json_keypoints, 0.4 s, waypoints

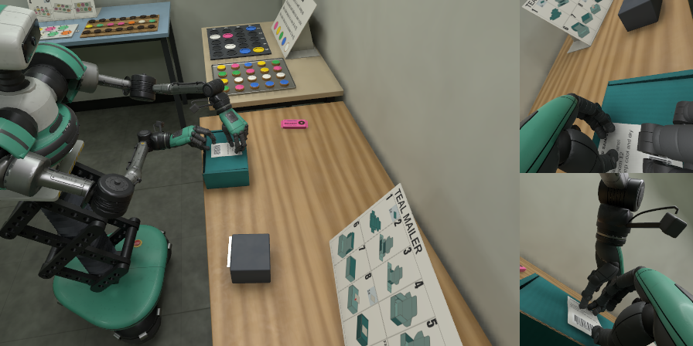R 530 99 912, 79 -1 -62, 62 0 79, 27, tips 15 26 125, 24 68 126, 7 68 126, -10 41 66, -21 39 59. L 619 96 894, 0 1 -100, -64 77 0, 21, tips 13 -31 123, 24 -68 125, 6 -67 125, -10 -41 66, -21 -39 60. Base. Camera 683 -874 1706, 2 71 -70, 100 -5 -3
{"right": {"points": [435.4, 100.3, 985.8, 515.2, 99.2, 893.2, 544.1, 99.1, 929.9], "thumb": [14.6, 25.9, 124.8], "index": [23.7, 67.6, 125.5], "middle": [6.5, 67.6, 125.6], "ring": [-9.6, 40.6, 65.9], "little": [-21.0, 39.0, 59.4]}, "left": {"points": [618.8, 95.3, 1014.1, 606.0, 112.2, 894.2, 632.5, 80.4, 894.0], "thumb": [12.9, -31.1, 123.2], "index": [23.8, -67.8, 125.3], "middle": [6.0, -67.0, 125.3], "ring": [-9.5, -40.6, 66.1], "little": [-21.3, -39.2, 59.9]}, "base": [0.0, 0.0, 0.000]}

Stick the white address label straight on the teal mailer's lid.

{"right": {"points": [436.5, 89.3, 988.2, 516.1, 88.2, 895.4, 545.1, 88.1, 932.0], "thumb": [14.5, 25.9, 124.9], "index": [23.7, 67.8, 125.0], "middle": [6.5, 67.5, 125.6], "ring": [-9.7, 40.6, 66.1], "little": [-20.9, 39.6, 58.6]}, "left": {"points": [620.3, 96.9, 998.8, 602.9, 117.7, 879.6, 632.6, 82.4, 878.0], "thumb": [14.7, -28.2, 123.9], "index": [23.8, -70.7, 126.3], "middle": [6.2, -67.3, 126.6], "ring": [-9.7, -41.2, 65.6], "little": [-21.1, -39.2, 60.0]}, "base": [-0.1, 0.0, 0.000]}
